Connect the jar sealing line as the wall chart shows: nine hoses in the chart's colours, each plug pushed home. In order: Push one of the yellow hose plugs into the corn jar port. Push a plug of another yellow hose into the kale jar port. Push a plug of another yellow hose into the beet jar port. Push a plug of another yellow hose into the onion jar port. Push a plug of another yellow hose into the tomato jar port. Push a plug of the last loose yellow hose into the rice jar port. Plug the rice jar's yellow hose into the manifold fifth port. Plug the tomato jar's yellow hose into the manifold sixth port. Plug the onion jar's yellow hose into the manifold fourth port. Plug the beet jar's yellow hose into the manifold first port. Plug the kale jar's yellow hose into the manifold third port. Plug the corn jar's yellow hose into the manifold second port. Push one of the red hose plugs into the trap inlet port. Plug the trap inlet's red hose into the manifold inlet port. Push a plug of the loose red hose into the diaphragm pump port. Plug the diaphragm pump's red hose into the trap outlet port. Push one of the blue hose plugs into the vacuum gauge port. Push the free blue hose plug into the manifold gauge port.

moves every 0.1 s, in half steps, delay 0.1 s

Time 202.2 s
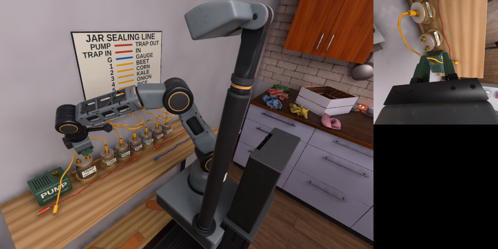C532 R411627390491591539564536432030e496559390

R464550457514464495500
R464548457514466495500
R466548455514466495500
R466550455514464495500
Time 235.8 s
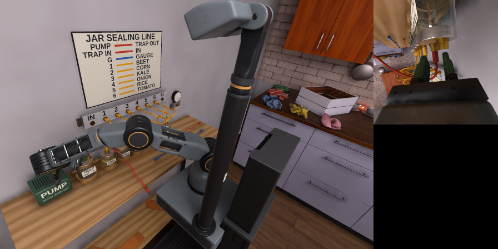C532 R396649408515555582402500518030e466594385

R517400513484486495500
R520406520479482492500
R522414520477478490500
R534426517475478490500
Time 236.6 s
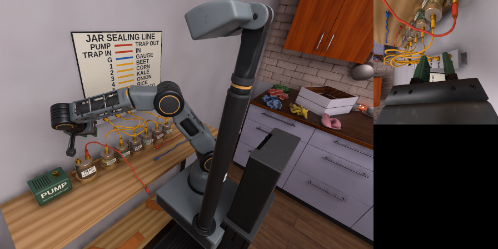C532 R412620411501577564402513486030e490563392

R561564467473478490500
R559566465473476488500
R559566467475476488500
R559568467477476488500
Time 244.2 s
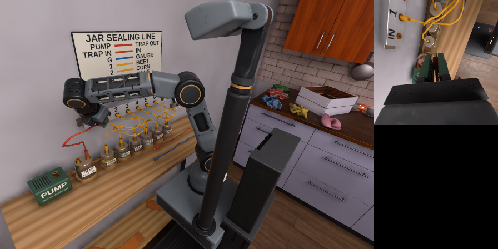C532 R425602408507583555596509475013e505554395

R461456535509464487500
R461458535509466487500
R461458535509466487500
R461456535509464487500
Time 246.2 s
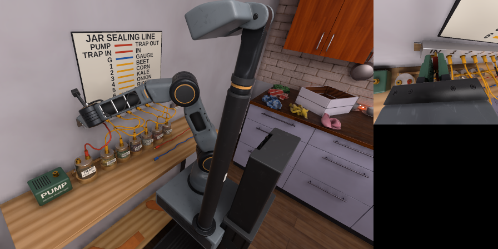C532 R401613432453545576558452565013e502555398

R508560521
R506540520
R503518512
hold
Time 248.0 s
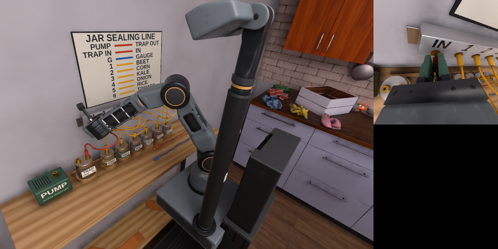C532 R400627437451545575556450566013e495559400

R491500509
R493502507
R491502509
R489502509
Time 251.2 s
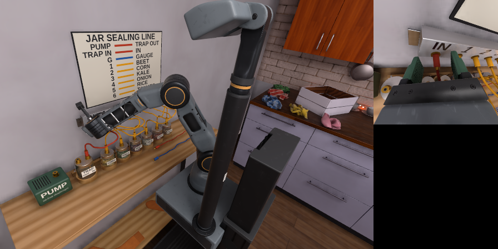C532 R400625437451545575556450566061e496558400

R543414482496506502500
R540402499494512505500
R537400507491520507500
R531404511489526507500
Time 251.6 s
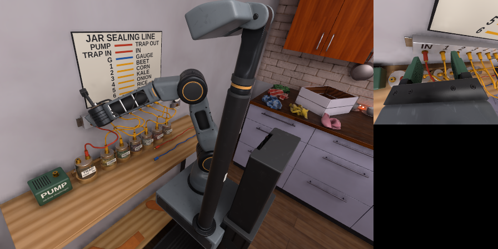C532 R409607433455546576561454564061e509552399

R529412512487530509500
R527422512485532511500
R527430510485532511500
R525436510485534511500
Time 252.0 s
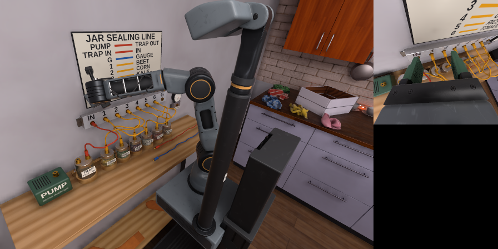C532 R415589436469551580577465553061e514550399

R523440508485534511500
R521442508483534512500
R521442508483534512500
R523444508485534511500
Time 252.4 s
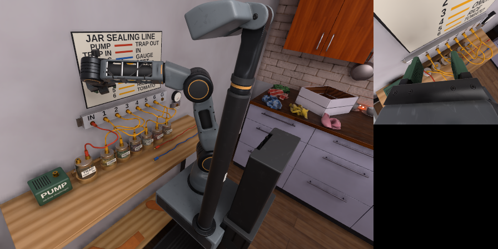C532 R420575437484559579591478535061e513551399

R527446508485534511500
R535450509485532511500
R543458510485534511500
R551476512485534511500
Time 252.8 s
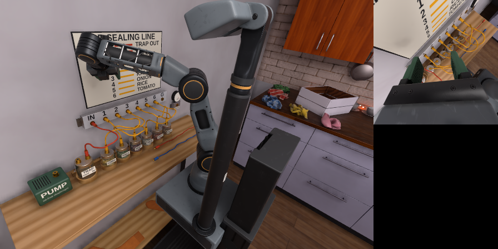C532 R427564439498567574599489513061e510552400

R555496513485534511500
R559516513487534511500
R555532509487534509500
R551540508489536509500
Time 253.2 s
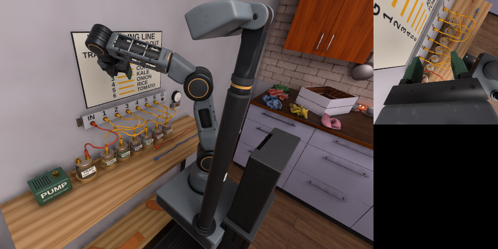C532 R439565442509575566599498488061e514550402

R547544506491538507500
R545546506493538507500
R545546506493536507500
R545548506491536507500
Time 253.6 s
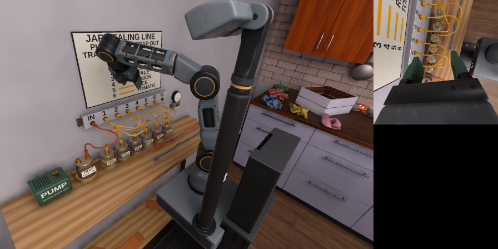C532 R449574443522580556592502461061e520549402

R545546506491536507500
R543546504490538505500
R543546504490538505500
R543546506493536507500
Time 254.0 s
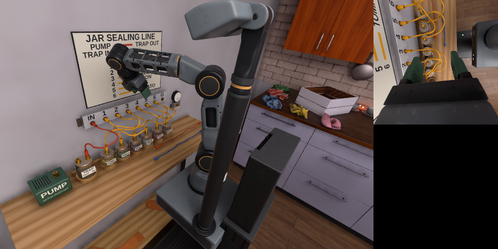C532 R459585444532584543578503437061e524548402

R545546506493536507500
R545546504493538507500
R541546505493538507500
R541546505491536507500
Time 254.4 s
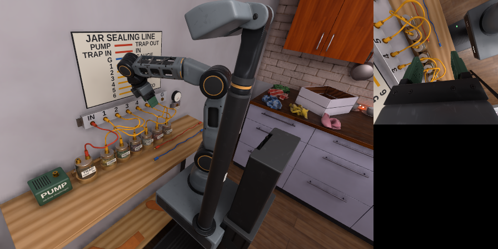C532 R468595445537588529557503418061e529547402

R543546504491536507500
R543546504493536507500
R541546505493536507500
R541546505493538507500
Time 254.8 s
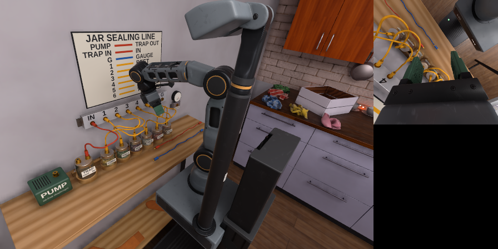C532 R477605446538591513533499406061e532547402

R539542505492536505500
R524526502494522503500
hold
hold
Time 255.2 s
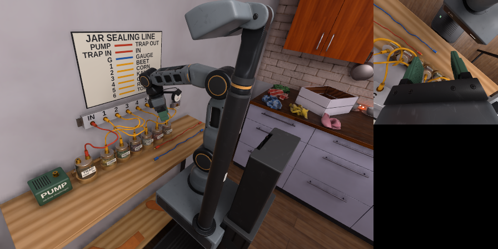C532 R484612447537593500512496401061e534547401

hold
R518518502496514500500
R535538505494530499500
R543546506492538499500
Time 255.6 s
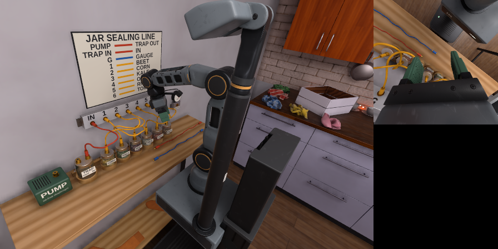C532 R486615447537593496505494400061e534547401

R541546507492538499500
R541546505492538499500
R541546505492538499500
R541546507492538501500
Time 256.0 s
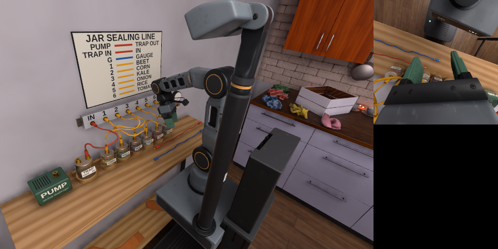C532 R495625448534592480476488404061e534547402

R541544507492536501500
R541544507492536499500
R541546505492538499500
R539546505492538499500
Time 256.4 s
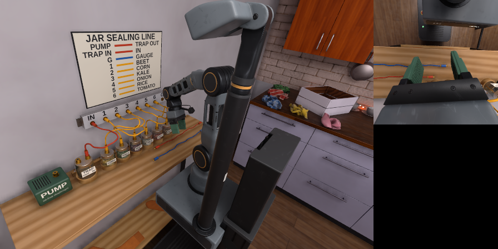C532 R504635449527590466451482415061e532547405

R541546507494538499500
R539544507494536499500
R539544507492536499500
R539544507492538499500
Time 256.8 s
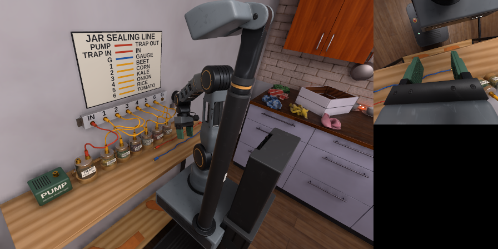C532 R513645450516587454429478433061e531548411

R539546509492538499500
R539546509492536499500
R539546507492536499500
R539544507490536499500
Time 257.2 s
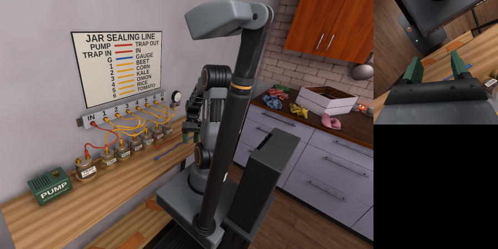C532 R521655452503584446413475457061e532550421

R541544507488536497500
R541544509486536497500
R539544509486534497500
R537546509486534497500
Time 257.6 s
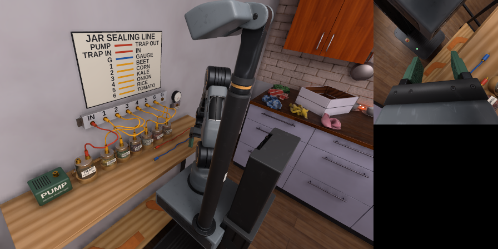C532 R529664453488578439405473486061e536555433

R533548511484534497500
R523548516484534497500
R510546521486534495500
R482532526486534495500
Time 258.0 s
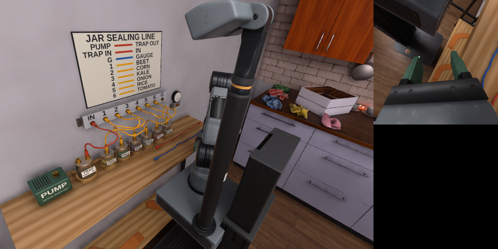C532 R535674456473571435404475513061e543563447

R456516526486536497500
R440502525486536497500
R436492522484536499500
R435486520484534499500
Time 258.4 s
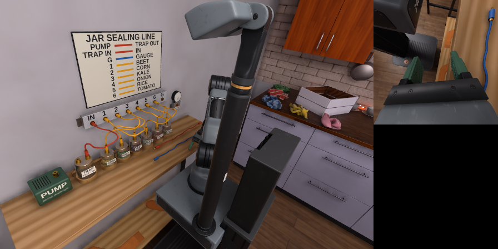C532 R526677461457564436411481541061e544570454

R435484518484534499500
R431484518486536497500
R427482520486536497500
R420478523486534499500
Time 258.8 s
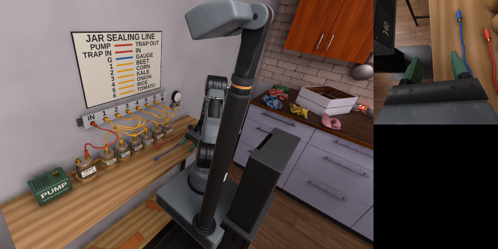C532 R512674466443558442424489564061e540570455

R412478526486534499500
R404476526486530499500
R398478529488526501500
R400484527494518501500
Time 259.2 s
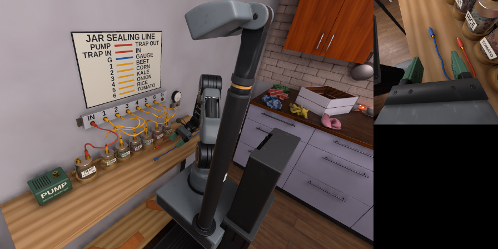C532 R493670471431553451441498581061e533570454

R410492522496510500500
R435508510
R460522501
R482516500
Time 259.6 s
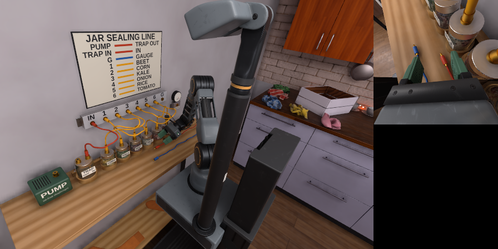C532 R476671475428552454446501584061e524571455

hold
hold
R500500500
R498502498
R493516493
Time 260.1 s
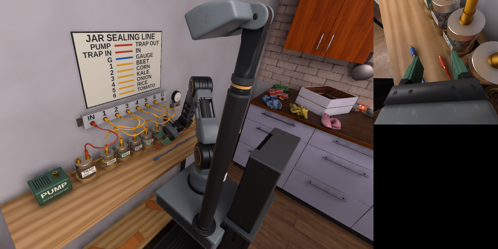C532 R475672475428552454446500584061e522573456

R489534487502500500500
R487544485502498500500
R487546485
R489538489
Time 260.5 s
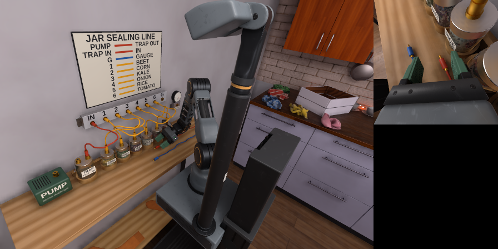C532 R473678473429553454446500584061e520576459

R492526495
R496512498
hold
hold
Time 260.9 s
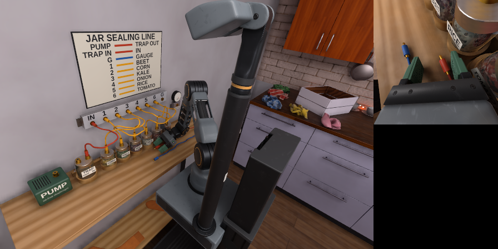C532 R471683471429552454445500584061e518580461

R498506500502500500460
R498506500502500500460
R498506500502500500460
R496506502502502500460
R495504506504502500460
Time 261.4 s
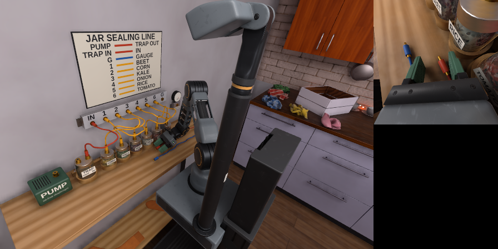C532 R472683470429552453445501583048e518580461

R494504505504500502461
hold
R496504502
hold
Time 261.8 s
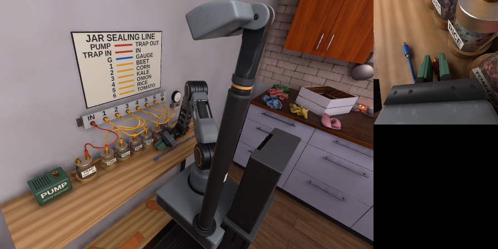C532 R472683471429553453445501583014e518580461

hold
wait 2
R497484492
R496466478
R491464443
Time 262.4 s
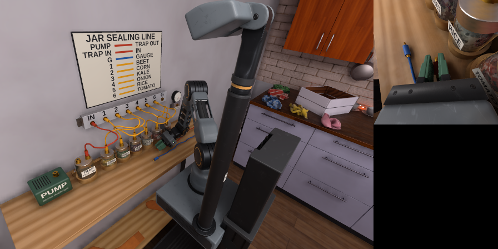C532 R471682471429553453445500584013e518579460

R484476413
R479488397500496498500
R479496395502492496500
R479500393504488496500
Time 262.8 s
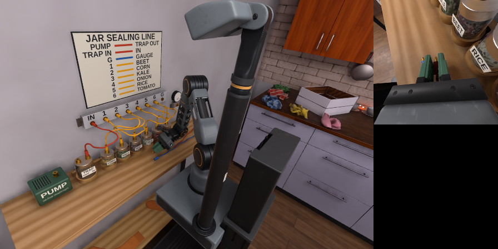C532 R468677454430554453445500583013e515570451

R479502393503484494500
R481502393505478492500
R483502395507474489500
R483502399507474489500
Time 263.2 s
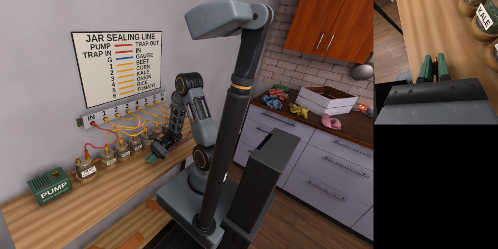C532 R464677431439559447435500576013e507566441

R483502399507472489500
R483502399507472487500
R481500401507472487500
R483500401507472489500
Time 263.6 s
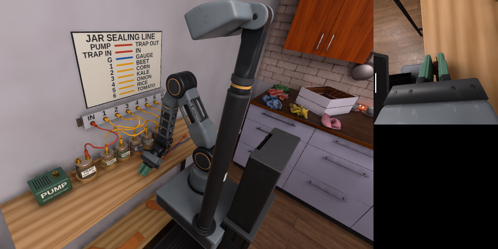C532 R460678409456567440421502561013e499562427

R483500399507472489500
R483502399509472489500
R481502401511472489500
R482500403513474491500
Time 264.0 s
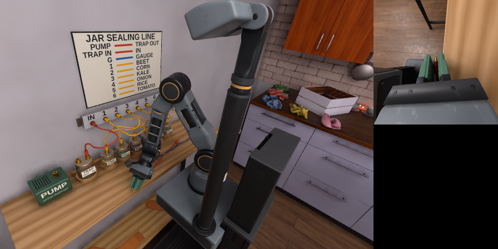C532 R457678388475574437410506544013e494561412

R482500403515476493500
R482500403517476492500
R481500401519476492500
R482500403519476492500
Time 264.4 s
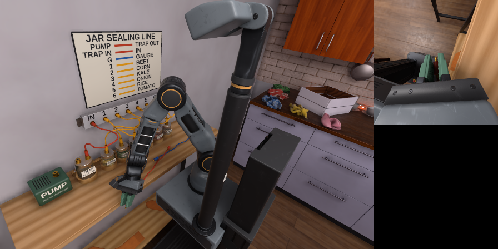C532 R454679367492582444404509527013e492560398

R482502405517476492500
R482502405517476492500
R482500403517476492500
R482500405518478494500
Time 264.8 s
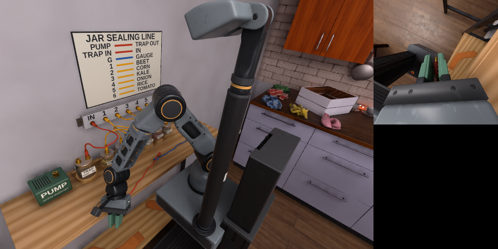C532 R450680346506589456401512510013e490564384

R482500405520478496500
R482500407522480498500
R478500410522480502500
R467496417522480504500
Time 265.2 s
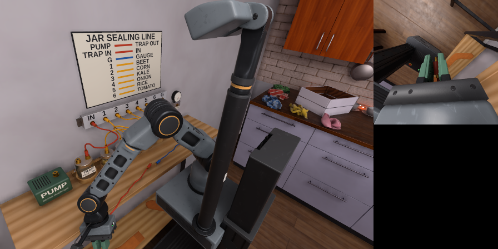C532 R446680326515595472401515495013e488571371

R452490430525480506500
R436482475525482506500
R426476524523482506500
R425474563522480504500
